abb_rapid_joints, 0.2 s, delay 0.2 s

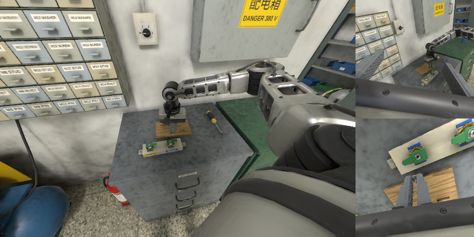R joints 89 56 -103 101 -93 76 -100, 442 -273 85, 0 0 -100, 57 82 0, 9. L joints 38 55 27 117 -55 81 -32, 330 255 512, 39 -92 -7, -87 -34 -37, 110. Torso joints 466. Base. Head -37 40. Camera 108 -51 499, 61 -46 -64, -60 -80 0
T_ROB_R: MoveAbsJ [89.2,56.3,-103.3,101.4,-93.3,76.3,-99.5], vmax, fine, tool0;
T_ROB_R: g_MoveTo 9.2;
T_ROB_L: MoveAbsJ [38.5,54.6,26.8,117.2,-54.8,80.8,-32.2], vmax, fine, tool0;
T_ROB_L: g_MoveTo 110.0;
Set_torso [466.1];
Set_base [0.0,0.0,0.0];
Set_head [-37.0,40.0];

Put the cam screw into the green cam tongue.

T_ROB_R: MoveAbsJ [88.5,55.2,-102.9,105.8,-94.8,76.5,-124.5], vmax, fine, tool0;
T_ROB_R: g_MoveTo 0.0;
T_ROB_L: MoveAbsJ [38.5,54.6,26.7,117.1,-54.8,80.8,-32.2], vmax, fine, tool0;
Set_base [-0.2,0.0,0.0];
